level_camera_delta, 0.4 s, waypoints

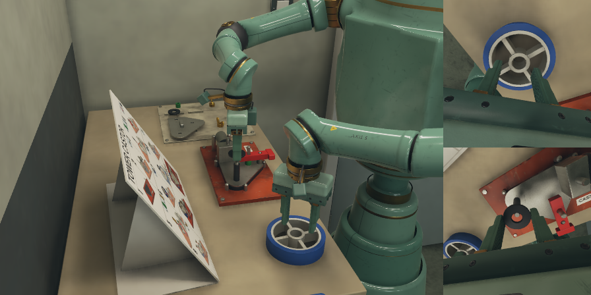R 38 517 941, 1 100 0, 6 0 100, 43. L 161 569 723, 1 100 0, -88 1 48, 49. Base. Camera 625, 0 47 88, 100 0 0

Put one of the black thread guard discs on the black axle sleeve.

R500521500501497501490 L500500500 B500500500
